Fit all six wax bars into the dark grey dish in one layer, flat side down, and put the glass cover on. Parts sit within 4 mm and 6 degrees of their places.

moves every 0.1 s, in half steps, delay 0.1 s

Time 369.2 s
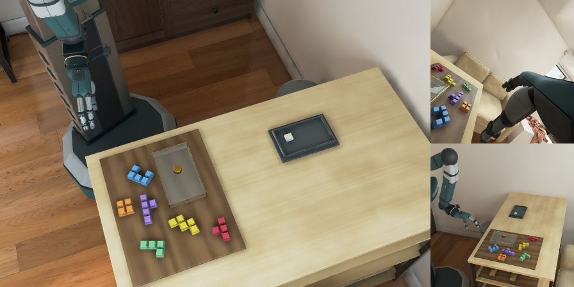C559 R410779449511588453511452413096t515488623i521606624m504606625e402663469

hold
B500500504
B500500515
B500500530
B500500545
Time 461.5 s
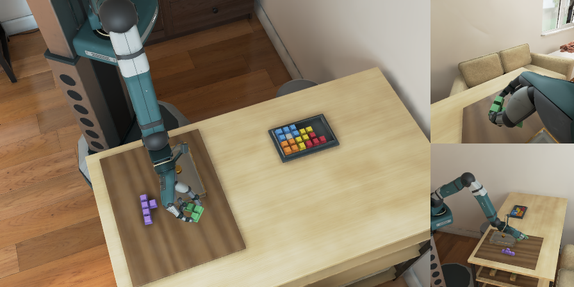C559 R483819394572562467459500409024t515520624i516573625m507543569e440713478

R600500584500478500500t502505500
R600498582502476502500
R600500582502476502500
R600500582500476502500
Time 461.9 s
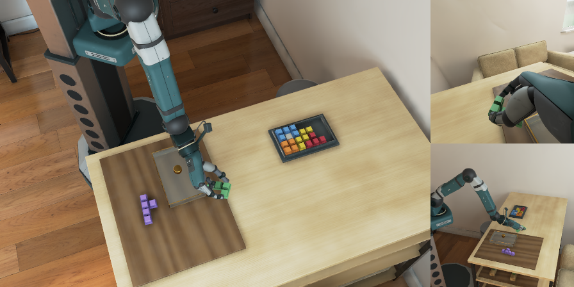C559 R504819412575563480475500403023t516520624i516573625m507543569e449710485

R600500582500476502500
R598500584500476500500
R598500584500476500500
R600500584502476502500t499504499
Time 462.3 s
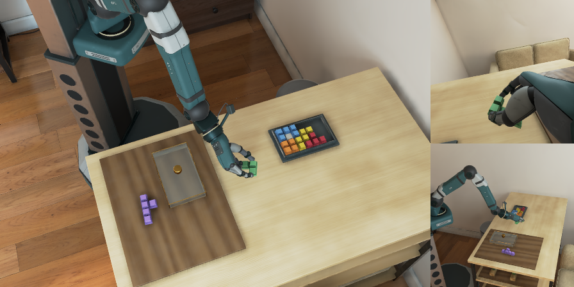C559 R525819430577563493492499400023t516520625i516573625m507543569e459710492

R600498582502476502500
R598498584500476502500
R596498582500478502500
R598498582500478500500
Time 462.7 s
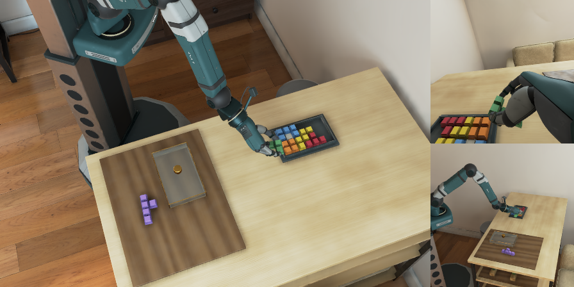C559 R546819448576565507510500400024t515520624i516573625m507543569e468711500

R598500584500478500500
R594502582500480502500
R582512572500482502500
R565526557500486500500
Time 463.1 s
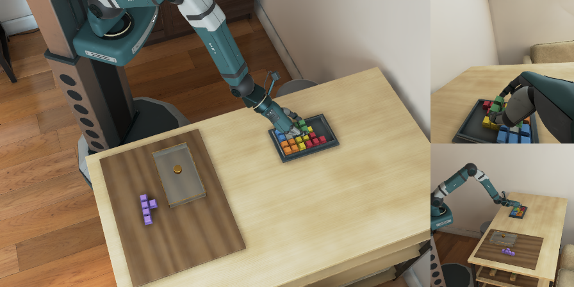C559 R567819466573566519526500403024t515520624i516573625m507543569e476715508

R541536535500492500500
R516538516
R504522504
R500508500
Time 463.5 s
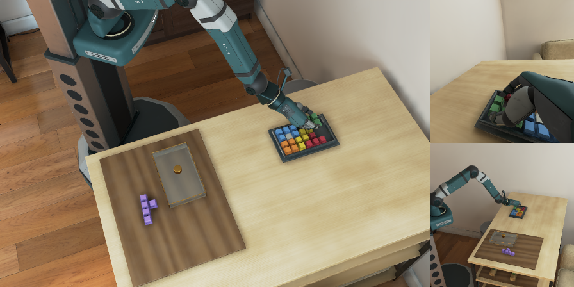C559 R576826474571566524532500405024t515520624i516573625m507543569e482722510

hold
hold
R496502496500502496500
R496504494502504492500
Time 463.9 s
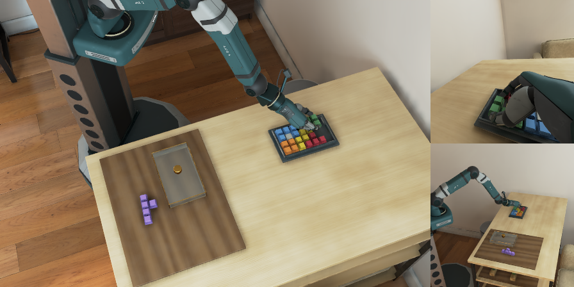C559 R576827474571566524532500405024t515520624i516573625m507543569e482723510

R496508496
R498510500
R500510500
R500510500
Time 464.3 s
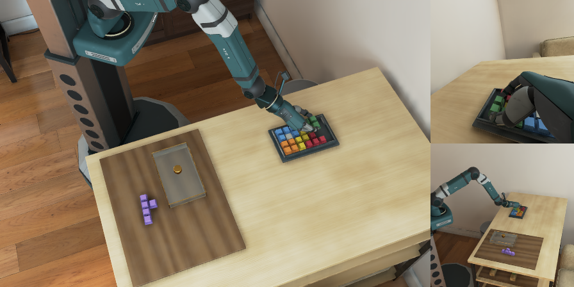C559 R576829473574563523530500405024t515520624i516573625m507543569e483725509

R500510500
R500508500
R500506500
R498504500500500502500
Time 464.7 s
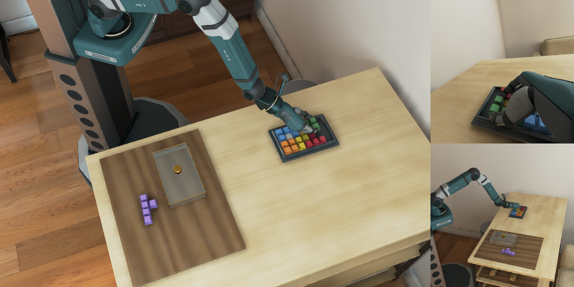C559 R576831473574563524531500405024t515520624i516573625m507543569e484726509

R498502500
hold
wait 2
R502500500
Rt501504500i500497500
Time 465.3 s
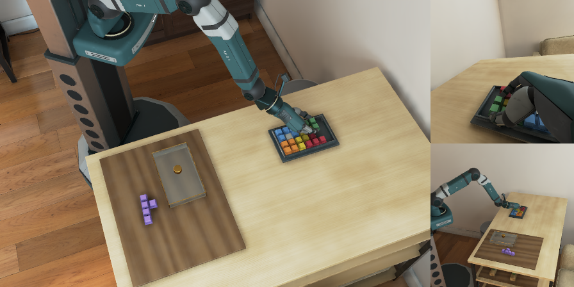C559 R576831473573564524531500405024t515520624i516573625m507543569e484726509

Rt500501500i500499500
Rt500499500i500501500
Rt500496500i500503500
Rt500497500
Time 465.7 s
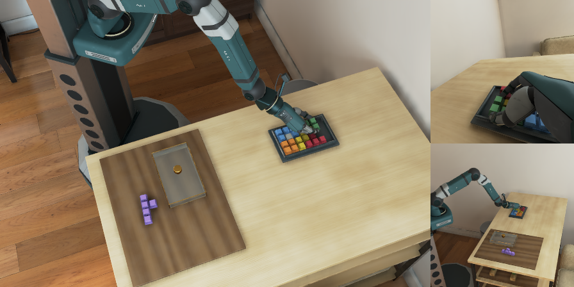C559 R576832473573564524531500405025t515519624i515574626m507543569e484727509

hold
Ri500501500m500500502
Ri500501500m500500504
Rm500500504
Rm500500503
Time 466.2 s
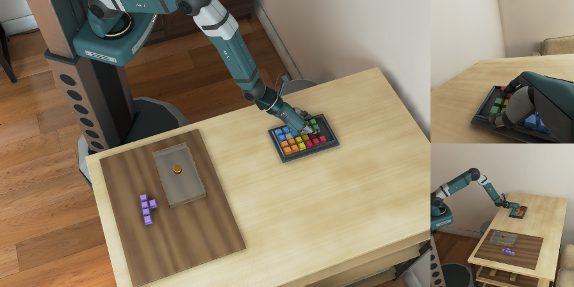C559 R576832473573564524531500405029t515516624i515577626m507543570e484727509

Rm500500502
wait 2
R500484500
R496466498t500506500i500495500
R480450490498502504500t500510500
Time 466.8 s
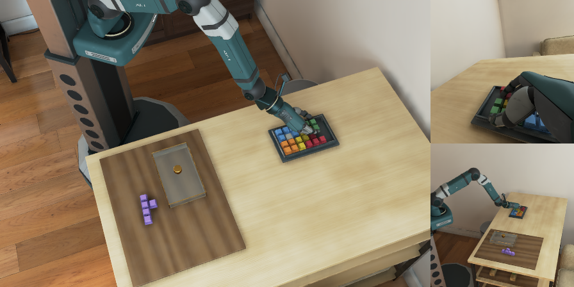C559 R576830473573564524531500405029t515516624i515577626m507543574e483726509

R458446479498502508500t500505500i500495500
R427462462496504516500t500504500i500494500
R401484446494506520500t500499500i500499500
R389496441497508522500t500504499i500496499m500500499
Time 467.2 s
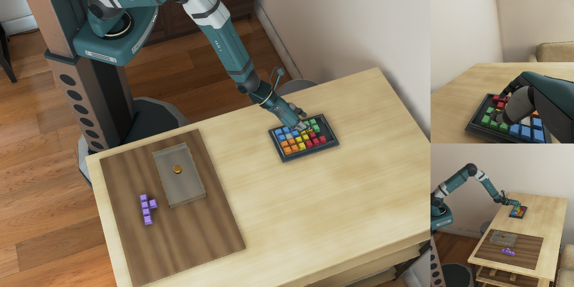C559 R566821468569569521529500404019t515523625i515571626m507543574e476714509

R387498441497508524500t500503500i500497500m500500501
R387498439497506524500t500503499i500496499m499500500
R385498437497506524500t500502500i500496500m500500498
R385498437497506524500t500501500i500499500m500501500
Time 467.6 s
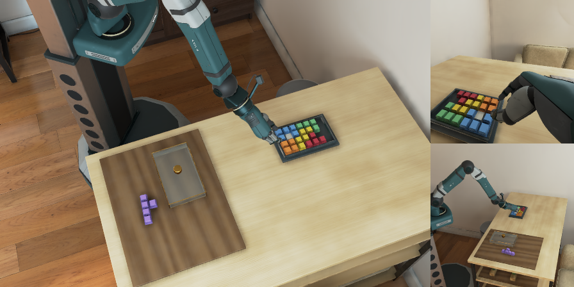C559 R542820456558580515523501403014t515526624i515567625m506543574e465705504

R385498437497506524500t500502500i500498500m500500498
R385498437497504524500t500500501i500501500m500500502
R384498435497504524500t500499500
R384500435499502524500
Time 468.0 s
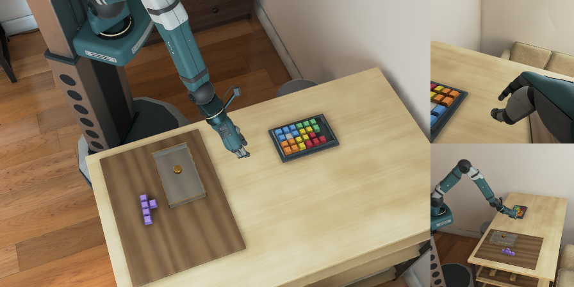C559 R517820442544589510518502402012t516528624i516565625m506543573e454699500

R384500435499502524500
R382500435497500524500
R382498433497498524500
R382498433497496524500
